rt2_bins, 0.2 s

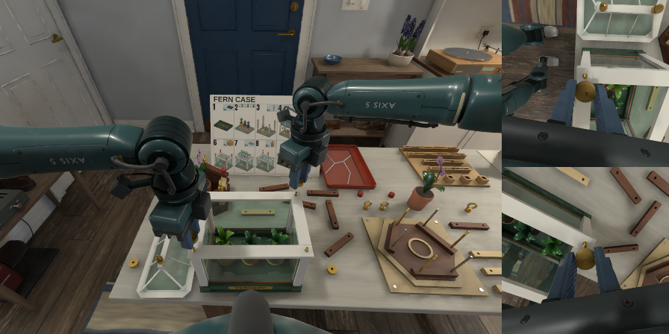R 503 -114 242, -1 0 -100, 66 -75 0, 23. L 353 114 245, -2 2 -100, 98 -19 -2, 24. Base. Head 0 42. Camera 113 0 635, 74 0 -67, 0 -100 0

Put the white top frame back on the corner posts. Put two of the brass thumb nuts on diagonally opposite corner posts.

0 128 128 128 128 128 129 219 128 128 128 128 128 128 218 128 128 128 128 128
